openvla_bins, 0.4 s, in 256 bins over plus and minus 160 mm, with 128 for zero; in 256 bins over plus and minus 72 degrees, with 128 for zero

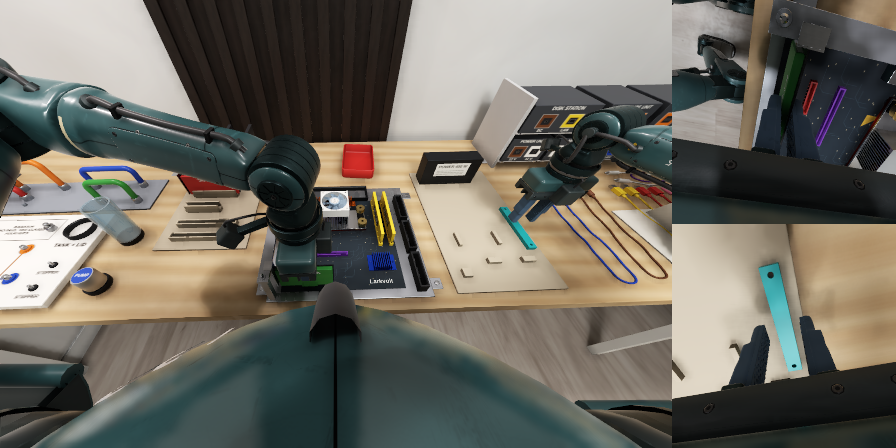R 435 -19 519, 0 64 76, 100 -4 3, 32. L -51 82 392, 0 64 77, -3 -77 64, 7. Base. Head 0 50. Camera 428, 0 -64 -77

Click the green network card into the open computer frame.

128 128 128 128 128 128 73 128 134 135 128 128 128 0 128 128 128 128 128
